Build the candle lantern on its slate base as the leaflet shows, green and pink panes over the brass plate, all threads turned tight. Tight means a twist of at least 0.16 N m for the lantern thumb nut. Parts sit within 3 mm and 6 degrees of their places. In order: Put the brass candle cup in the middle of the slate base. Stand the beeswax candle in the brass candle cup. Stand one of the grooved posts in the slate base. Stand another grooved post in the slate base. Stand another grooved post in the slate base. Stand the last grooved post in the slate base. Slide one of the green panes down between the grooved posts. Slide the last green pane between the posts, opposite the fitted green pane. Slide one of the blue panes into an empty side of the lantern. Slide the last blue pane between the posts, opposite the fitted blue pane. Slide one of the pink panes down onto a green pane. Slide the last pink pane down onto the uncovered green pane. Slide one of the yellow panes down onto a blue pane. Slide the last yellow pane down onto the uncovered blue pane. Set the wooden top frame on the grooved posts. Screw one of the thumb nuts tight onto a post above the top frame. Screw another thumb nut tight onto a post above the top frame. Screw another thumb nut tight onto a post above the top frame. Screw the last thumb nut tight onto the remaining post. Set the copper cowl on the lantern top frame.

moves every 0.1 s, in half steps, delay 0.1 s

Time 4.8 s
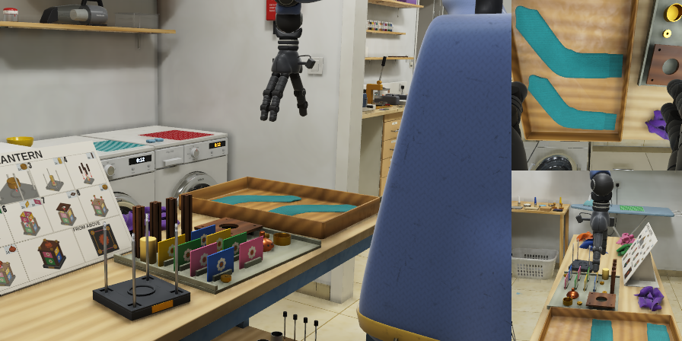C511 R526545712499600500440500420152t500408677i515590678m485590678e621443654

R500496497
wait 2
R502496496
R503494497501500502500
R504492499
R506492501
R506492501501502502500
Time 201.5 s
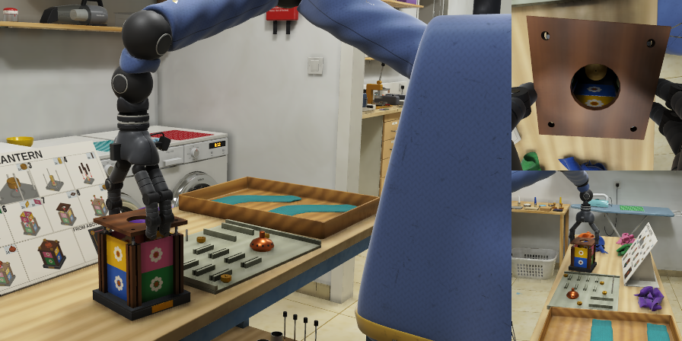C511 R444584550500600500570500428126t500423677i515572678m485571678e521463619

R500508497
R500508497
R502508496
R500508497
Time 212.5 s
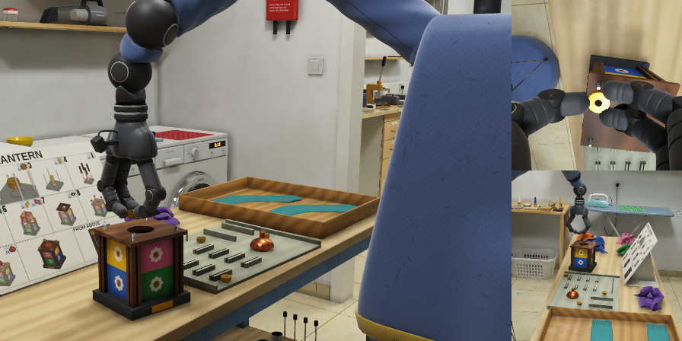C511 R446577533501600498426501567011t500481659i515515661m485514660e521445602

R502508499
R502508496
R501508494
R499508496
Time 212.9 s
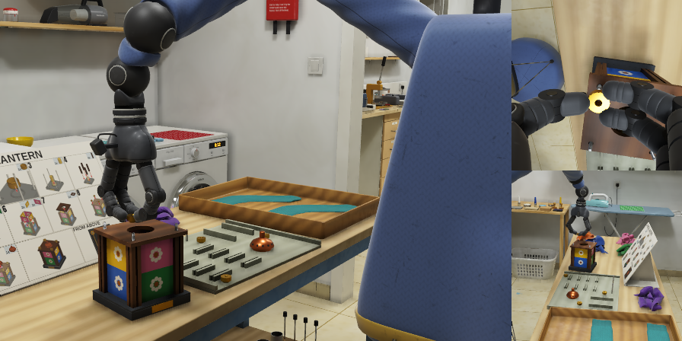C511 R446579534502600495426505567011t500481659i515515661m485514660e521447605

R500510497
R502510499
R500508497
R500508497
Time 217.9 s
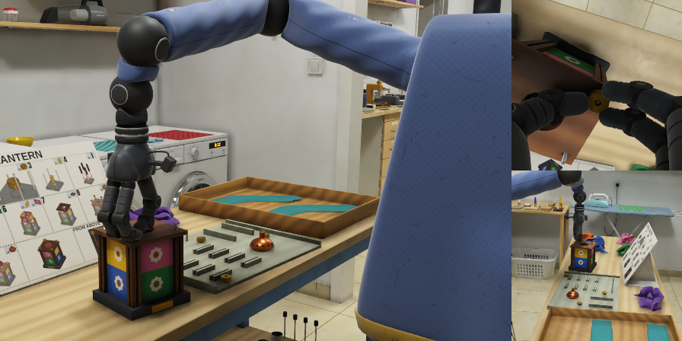C511 R446587534499600500454499411011t500481659i515514660m485514660e512479618

R503498495500594500500e502484493
R502498493500596500500
R501498494500598500500
R501500494500600500500e493530508
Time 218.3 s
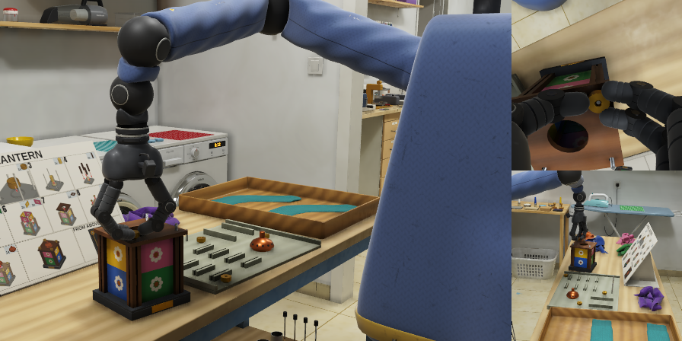C511 R446587534499600500409499460011t500481659i515514660m485514660e512478618

R501498494500596500500
R501498494500562500500
R501498494500526500500
hold
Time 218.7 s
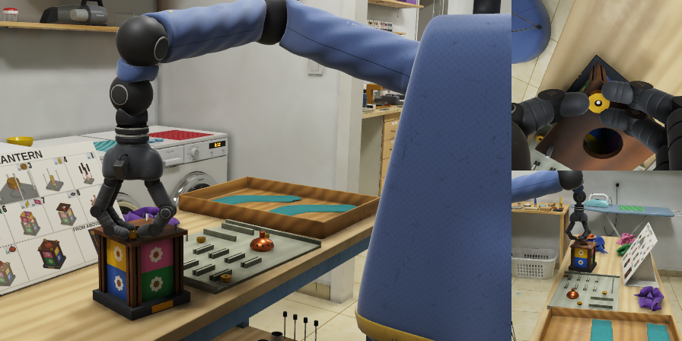C511 R446587534500600499402500520011t500481659i515514660m485514660e511483619

hold
R500498497
hold
hold
R500498497500500500500
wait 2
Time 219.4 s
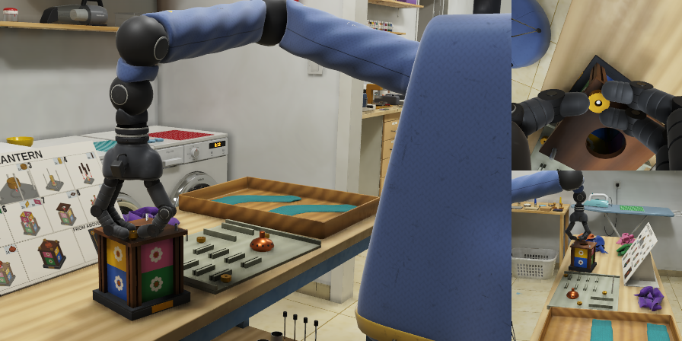C511 R446587534500600499403500523011t500481659i515514660m485514660e511483619

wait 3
R500498497500498500500t500503499i500497499m500498499e500494497
R501498494t500501500i500499500m500499500e503480495
R501498494501498502500t500498500i500501500m500502500e504474492
R502500496501496502500t500497500i500503500m500503500e505478493
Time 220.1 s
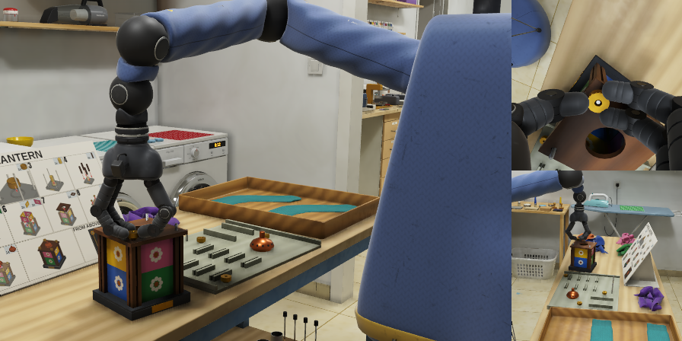C511 R446587534500600499403500522012t500480659i515515661m485514660e511481619

R500500497500492500500t500496500i500504500m500504500e502496499
R500498497500486500500t500493500i500510500m500510500e498514504
R500498497500468500500t500496499i500509499m500510499
R500498497500448500500i500505499m500507499
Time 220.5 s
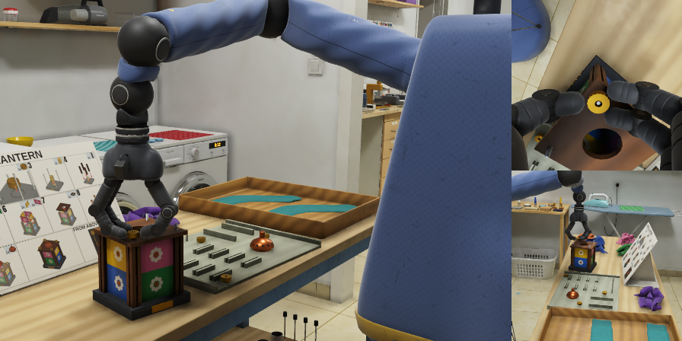C511 R446587534499600499401499514025t500474659i515522661m485522660e511479618

R500498497500426500500m500502500
R502498499500408500500e505476493
R500498500500400500500m500499500
R499498498500398500500t500500501m500499500
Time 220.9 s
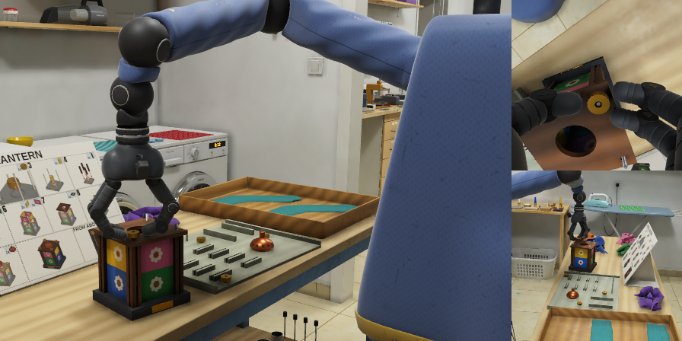C511 R446587534499600499409499458029t500474658i515525660m485526660e512477617

R500500500500398500500e506472488
R499498498500398500500
R499496498501398502500
R500498497501398502500e504472486
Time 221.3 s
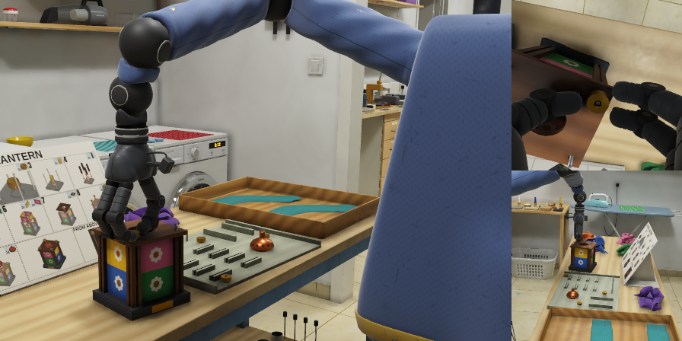C511 R446587534500600499461499408029t500474659i515525660m485525660e513470615

R499498498500398500500
R499498498500398500500e506468482
R500500497500398500500
R500496497500396500500
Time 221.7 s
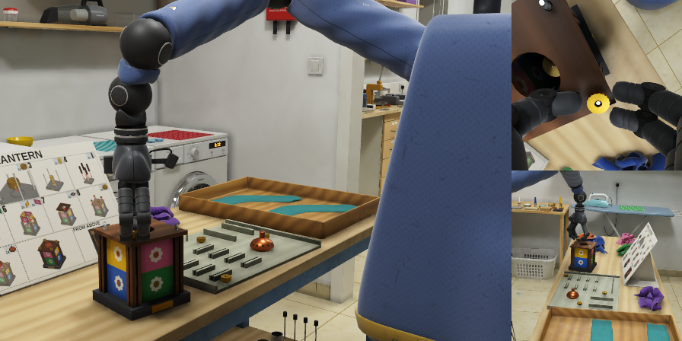C511 R446588534499600499524500403029t500474659i515525660m485525660e514463611

R500498497500398500500e506468479
R499498496500398500500
R501498494500398500500
R499498496500398500500e507468477
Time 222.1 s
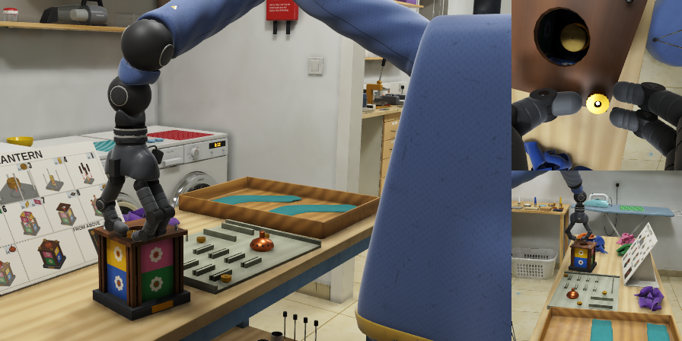C511 R445588534500600499588500453029t500474659i515525660m485525660e516456606

R500498497498398501500
R500498497500396500500
R502498496501394502500e506466469
R502498496501394502500
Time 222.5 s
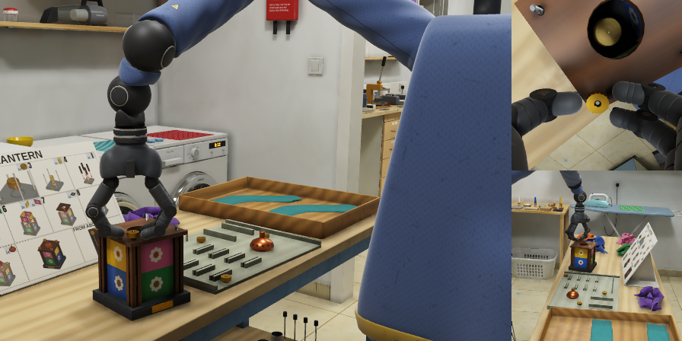C511 R445588534500600500597500525029t500474659i515525660m485525660e517449601

R502496496498394501500e509464467
R502498496499394498500
R502498499500392500500
R502498499500392500500
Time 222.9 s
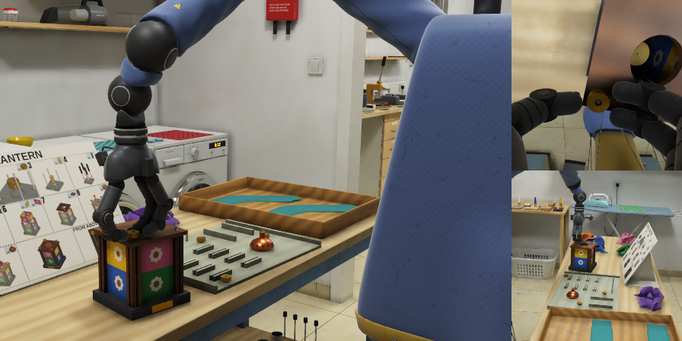C511 R446588533500600500560501580029t500474659i515525660m485525660e519441593

R500496497498394501500e507468461
R503498497500394500500
R503498497500392500500
R503498497500392500500
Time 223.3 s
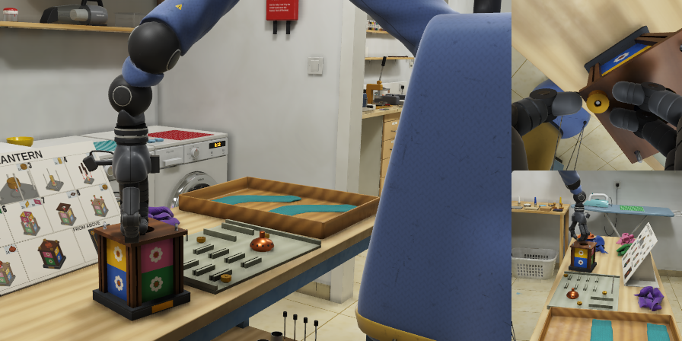C511 R446588533500600500477500597029t500474659i515525660m485525660e521434584

R502498499498394501500e508474455
R502498499498396501500
R502498499500428500500
R502496499500468500500
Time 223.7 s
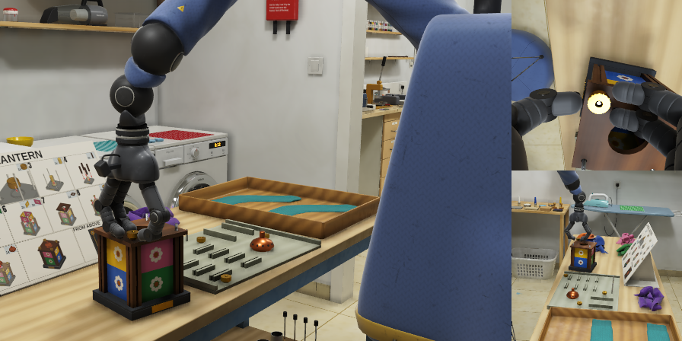C511 R446588533499600499417500555029t500474659i515525660m485525660e523428574

R500498500
hold
Rt500502500i500498500m500498500
Rt500505500i500495500m500495500
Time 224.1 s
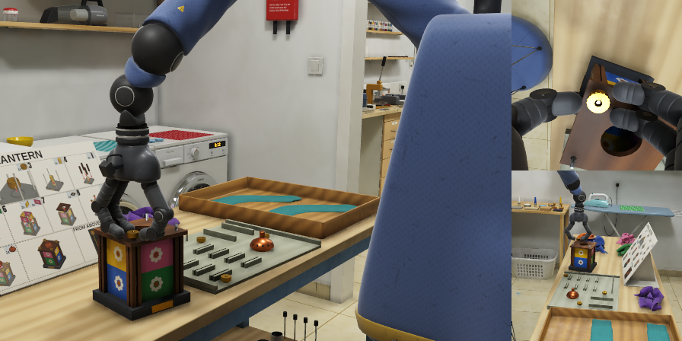C511 R446588534499600499413500550029t500474659i515525660m485525660e523427573

R499498496500502500500
Rt500504500i500495500m500495500
R499498498500502500500t500503500i500495500m500495500
Rt500503500i500495500m500495500
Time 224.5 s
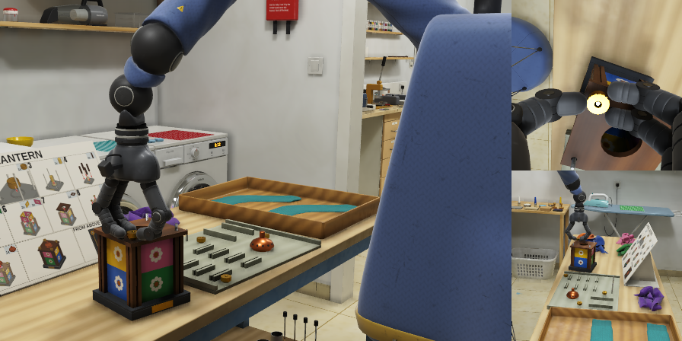C511 R446588534499600499414500551018t500479659i515519660m485519660e523427573

R500498497500502500500t500498499i500495500m500495500
R500498497500504500500t500498499i500495500m500495500
R500498497500506500500t500501499i500500499m500500499
R500498497500516500500t500505498i500499498m500498498
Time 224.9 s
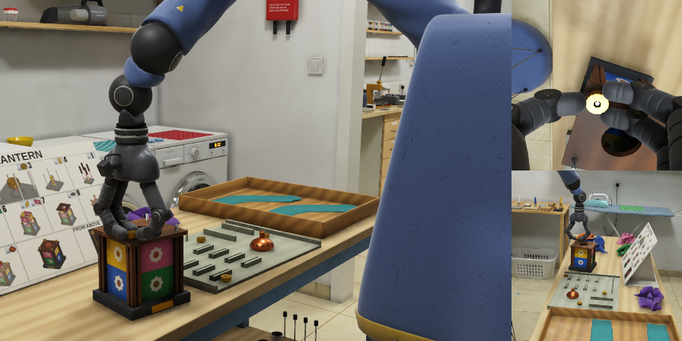C511 R446588534499600499415500553014t500478658i515514660m485515660e523427574

R502498496500530500500t500508497i500497497m500496497
R500498497502548499500t500506497i500497498m500496498
R500498497502566499500t500505498i500496499
R499498498501586502500t500505498m500496499
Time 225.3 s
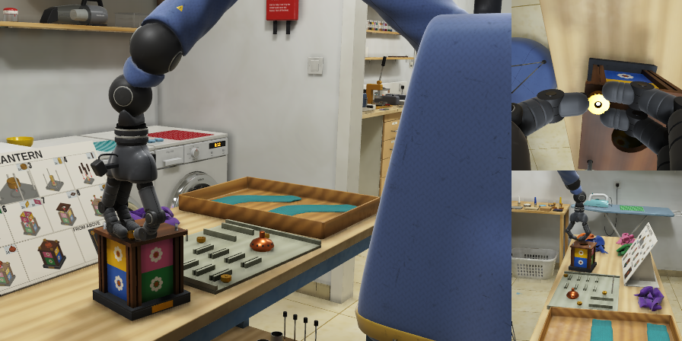C511 R446588533500600499432500573012t500481658i515514659m485515659e522429576

R499498498501600502500i500495498m500495498e491530543
R500498497500606500500t500507497i500495498m500495498
R499498496500608500500
R497498497500608500500e487538541
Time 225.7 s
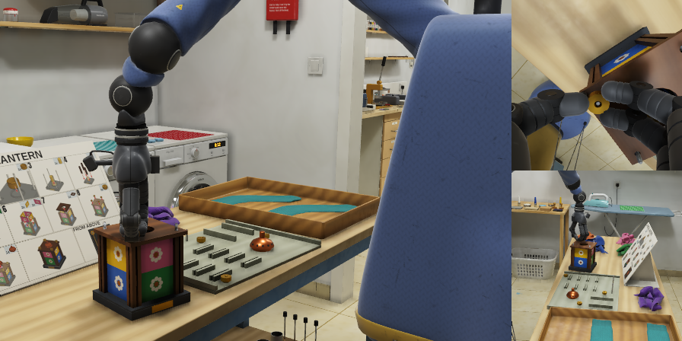C511 R445588533499600499496501600011t500481658i515514659m485514659e521434585

R499498498500606500500
R499498498502604499500
R499498498502604499500e486538534
R499498498500604500500
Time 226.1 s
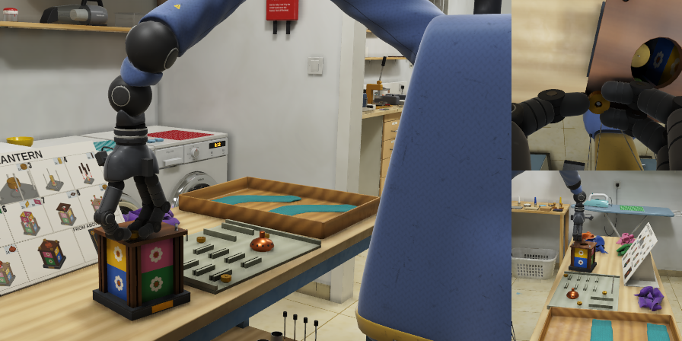C511 R445588534499600500567501575010t500481658i515514659m485514660e519442594

R500498497500604500500e491536533
R500498497500604500500
R500498497500604500500
R500498497500604500500e490540529
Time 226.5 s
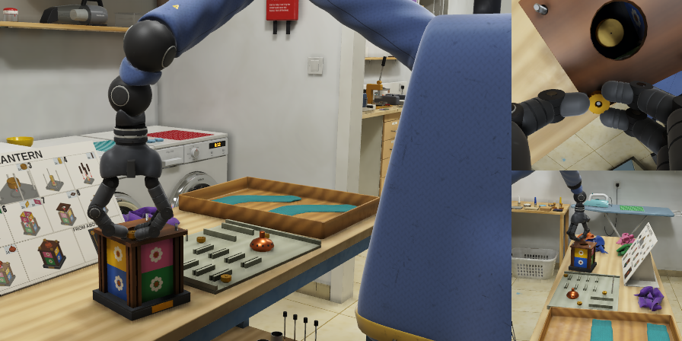C511 R445588534499600499598501518010t500481658i515514659m485515660e517449601

R500498497502604499500
R500498497502604499500e489536522
R500498497500604500500
R502498499500604500500e493536523
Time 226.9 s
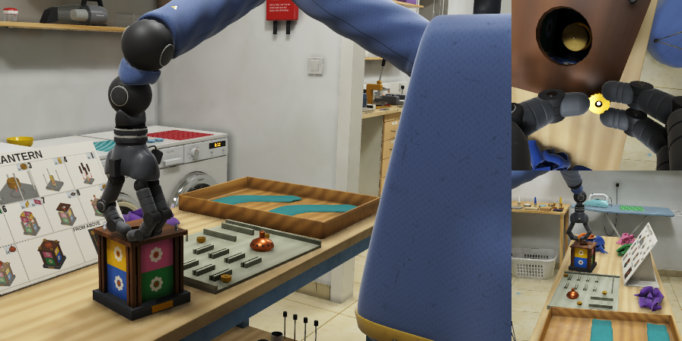C511 R445588534499600500579500438010t500481658i515514660m485514660e516457607

R502498496500604500500
R502498496500604500500
R502498496499602498500e491536518
R502498496499602498500
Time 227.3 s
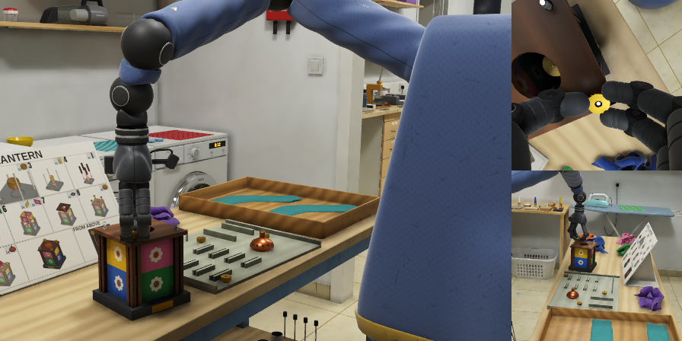C511 R446588534499600499515499401010t500481658i515514660m485514660e514464612

R502498496502604499500
R502498496502604499500e492534512
R502498496500600500500
R501498494500598500500
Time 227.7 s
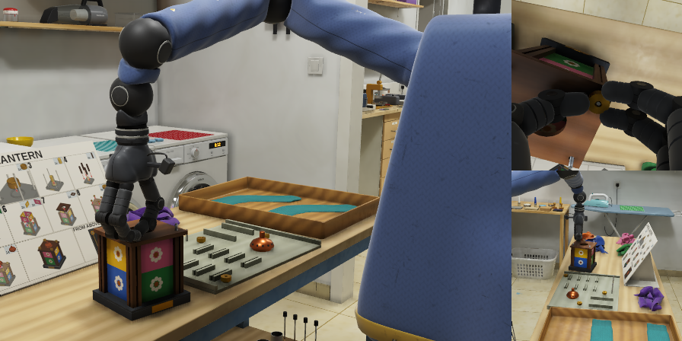C511 R446588534499600499452499412010t500481658i515514660m485514660e513471615

R502498496500600500500e492530509
R501498494500600500500
R501496494500600500500
R501498494500590500500e494526505
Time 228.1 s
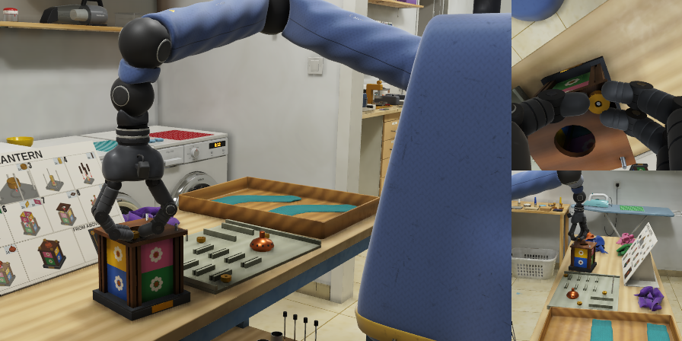C511 R446588534499600499403499474010t500481658i515514660m485514660e512477618

R500498497502556499500
hold
R500498497500502500500
hold
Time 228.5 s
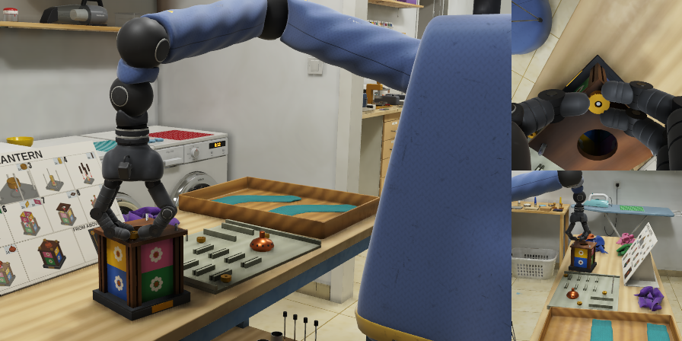C511 R446588534499600500400499507010t500481658i515514660m485514660e511480618

Rt500504498i500497499m500496499
Rt500501500i500499500m500499500e502492499
R500496497500498500500t500499500i500501500m500501500e503482495
Rt500498500i500502500m500502500e502488496
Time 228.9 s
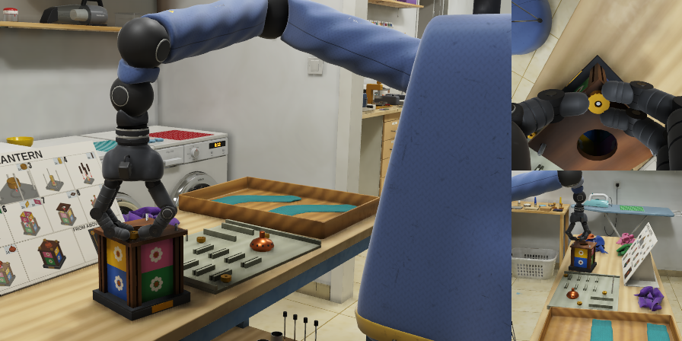C511 R446588534499600499400499507012t500480659i515514660m485515660e511480618

R502498496500496500500t500497499i500503499m500504499
R500498497500492500500t500496500i500505500m500505500
R500498497500484500500t500494500i500510500m500509500
R500498497500466500500t500496500i500508500
